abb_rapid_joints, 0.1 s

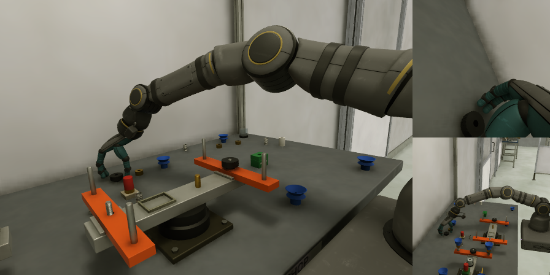R joints -2 65 28 46 -9 39 -27, 670 204 21, -1 0 -100, 77 64 -1, 53, tips 13 7 105, 18 73 106, 3 72 106. Torso joints 519. Base. Camera 58 380 247, 76 -61 -23, -63 -77 -6
MoveAbsJ [-1.7,65.4,27.7,46.4,-9.4,38.7,-27.0], vmax, fine, tool0;
g_MoveTo 53.5;
Set_thumb [12.7,6.7,104.6];
Set_index [17.8,73.2,105.7];
Set_middle [3.3,72.2,105.6];
Set_torso [519.2];
Set_base [0.0,0.0,0.0];

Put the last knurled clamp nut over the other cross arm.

MoveAbsJ [-1.7,65.8,27.7,46.5,-9.4,38.1,-27.1], vmax, fine, tool0;
g_MoveTo 32.6;
Set_thumb [12.7,18.7,104.6];
Set_index [17.8,63.2,105.7];
Set_middle [3.3,60.2,105.6];
